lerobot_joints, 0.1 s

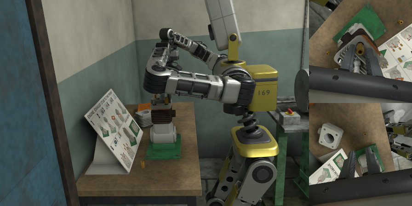R joints 116 69 -82 118 -65 113 -26, 328 -292 312, 0 0 -100, -99 17 0, 22. L joints 102 14 -77 105 106 -102 -139, 331 -8 267, 0 0 -100, 81 59 0, 23. Torso joints 429. Base. Camera 234 1195 616, 12 -95 -30, -99 -10 -8
{"right_j1.pos": 115.9, "right_j2.pos": 69.3, "right_j3.pos": -82.3, "right_j4.pos": 117.6, "right_j5.pos": -65.5, "right_j6.pos": 113.0, "right_j7.pos": -26.2, "right_grip.pos": 20, "left_j1.pos": 102.3, "left_j2.pos": 13.6, "left_j3.pos": -76.8, "left_j4.pos": 105.5, "left_j5.pos": 106.2, "left_j6.pos": -102.0, "left_j7.pos": -139.2, "left_grip.pos": 21, "t1.pos": 429.4, "forward.pos": 0.0, "left.pos": 0.0, "turn_left.pos": 0.0}

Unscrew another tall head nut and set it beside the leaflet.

{"right_j1.pos": 115.9, "right_j2.pos": 69.3, "right_j3.pos": -82.3, "right_j4.pos": 117.6, "right_j5.pos": -65.5, "right_j6.pos": 113.0, "right_j7.pos": -26.2, "right_grip.pos": 20, "left_j1.pos": 102.3, "left_j2.pos": 13.6, "left_j3.pos": -76.8, "left_j4.pos": 105.4, "left_j5.pos": 106.3, "left_j6.pos": -101.9, "left_j7.pos": -138.8, "left_grip.pos": 6, "t1.pos": 429.4, "forward.pos": -0.1, "left.pos": 0.0, "turn_left.pos": 0.0}
